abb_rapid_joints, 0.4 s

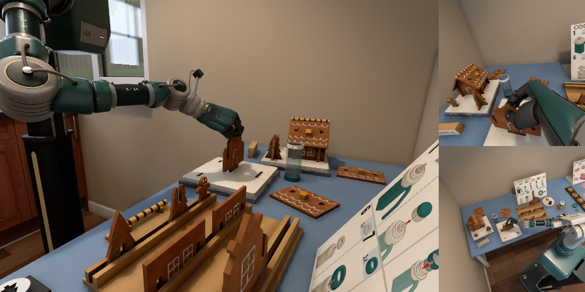R joints 25 35 -54 103 -2 -44 110, 574 -14 158, 34 66 -67, 90 -43 4, 3, tips 15 36 124, 23 54 126, 7 54 125, -10 43 56, -22 41 51. Torso joints 844. Base. Camera 622 -772 308, -12 96 -25, 99 13 2
MoveAbsJ [25.5,34.5,-54.1,102.7,-1.7,-43.9,110.5], vmax, fine, tool0;
g_MoveTo 2.7;
Set_thumb [15.1,36.2,124.1];
Set_index [23.3,53.6,125.7];
Set_middle [6.6,54.3,125.1];
Set_ring [-9.8,42.8,55.8];
Set_little [-21.7,41.4,50.7];
Set_torso [844.1];
Set_base [0.0,0.0,0.0];

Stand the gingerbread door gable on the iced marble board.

MoveAbsJ [24.9,34.1,-54.0,101.9,-2.4,-43.2,110.6], vmax, fine, tool0;
g_MoveTo 0.0;
Set_thumb [17.2,54.2,117.8];
Set_index [21.4,42.7,121.5];
Set_middle [6.0,46.5,121.1];
Set_ring [-9.9,42.2,56.0];
Set_little [-21.3,41.4,50.7];
Set_base [0.0,-0.1,0.0];
